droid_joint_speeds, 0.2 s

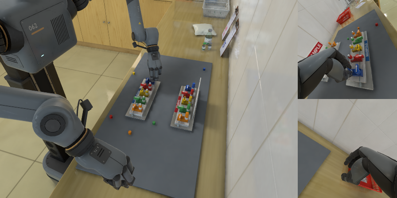R joints 99 94 -112 114 72 -38 50, 611 -352 250, 1 1 -100, 100 3 1, 28, tips 17 24 123, 25 68 125, 6 69 124, -13 40 67. L joints 97 92 -138 127 86 -5 -10, 448 274 74, 0 -1 -100, -62 79 -1, 5, tips 17 -36 123, 24 -57 125, 6 -58 125, -14 -43 56. Torso joints 701. Base. Camera 786 -545 755, -29 66 -69, 92 40 0

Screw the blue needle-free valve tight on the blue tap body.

[0.00, 0.00, 0.00, 0.00, 0.00, -0.01, 0.00, 0.71, 0.000, 0.000, 0.000, 0.000, 0.000, 0.000, 0.000, 0.000, 0.000, 0.000, 0.000, 0.000, -0.35, 0.06, 0.68, -0.13, 1.47, -0.43, -1.59, 1.00, 0.001, -0.021, -0.010, 0.000, 0.007, -0.003, 0.000, 0.013, -0.003, 0.000, 0.000, 0.000, -0.001, 0.000, 0.000, 0.00]
